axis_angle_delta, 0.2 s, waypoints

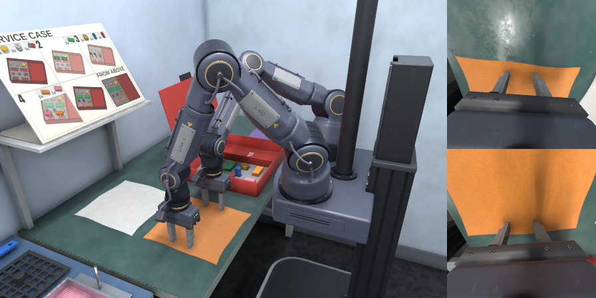R 352 192 13, 0 0 -100, 100 -2 0, 49. L 356 391 13, 0 0 -100, 100 -2 0, 50. Base. Camera -101 1014 657, 41 -81 -42, -90 -44 -3

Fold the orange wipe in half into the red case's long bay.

right position: 0.0 0.0 -0.2; rotation: 0.94 0.04 0.33 0.1; gripper: 4.4
left position: 0.0 0.0 -0.2; rotation: -0.97 0.20 0.17 0.1; gripper: 4.5
base: 0.0 0.0 0.0
